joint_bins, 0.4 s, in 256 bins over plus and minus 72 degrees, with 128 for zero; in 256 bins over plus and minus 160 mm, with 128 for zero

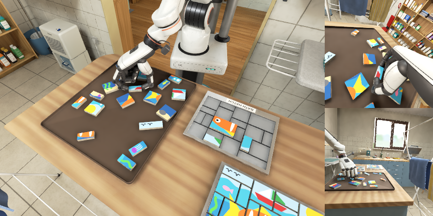R joints 17 -6 140 -69 34 101, 473 -205 9, 17 5 -98, 28 -96 0, 30, tips 23 31 157, 23 103 158, 9 62 105, -14 57 94, -30 56 85. Torso joints 414. Base. Camera 951 10 526, -61 -13 -78, -20 98 0

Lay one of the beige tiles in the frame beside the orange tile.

128 128 128 128 128 128 22 129 131 127 129 125 127 128 128 125 128 129 125 128 128 125 128 128 128 128
